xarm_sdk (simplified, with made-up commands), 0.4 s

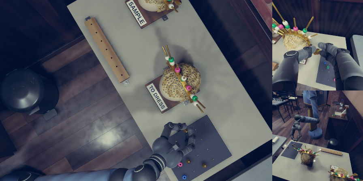R 541 -922 261, 53 -59 -61, -77 -64 -5, 7, tips 0 -16 176, 15 10 175, -15 17 178. Base. Camera 575 -757 1520, 9 1 -100, -2 -100 -1
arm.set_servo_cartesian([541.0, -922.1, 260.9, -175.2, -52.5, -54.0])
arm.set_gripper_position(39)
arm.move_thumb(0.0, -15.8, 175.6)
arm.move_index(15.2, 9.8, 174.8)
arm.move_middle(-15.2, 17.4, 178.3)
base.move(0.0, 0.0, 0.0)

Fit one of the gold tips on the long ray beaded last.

arm.set_servo_cartesian([562.6, -928.4, 342.5, -158.6, -51.3, -69.7])
arm.set_gripper_position(0)
arm.move_thumb(0.0, -7.7, 171.8)
arm.move_index(15.2, 10.3, 174.7)
arm.move_middle(-15.2, 6.1, 174.2)
base.move(0.1, 0.1, 0.0)
